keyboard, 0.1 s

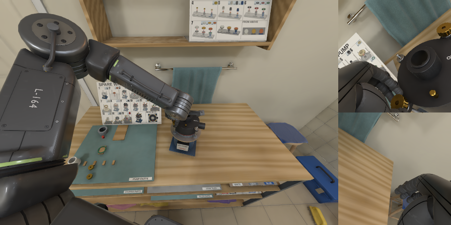R 477 232 146, 0 100 0, 31 0 95, 81, tips 13 -10 103, 18 89 104, 3 90 105, -11 90 102, -24 88 86. L 28 385 360, 0 100 0, 15 0 -99, 16, tips 13 -26 104, 20 -54 105, 4 -54 104, -8 -34 52, -17 -33 48. Base. Head 18 42. Camera 614, 0 67 74, 100 0 0

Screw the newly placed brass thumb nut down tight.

L> f1 e10 x15 thumb 0 -1 0
